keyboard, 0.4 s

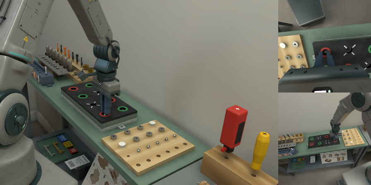R -90 489 902, 0 100 0, -60 0 80, 13. Base. Camera 552, 3 42 91, 100 -6 0

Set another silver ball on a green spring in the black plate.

> d38 r11 s56 z13
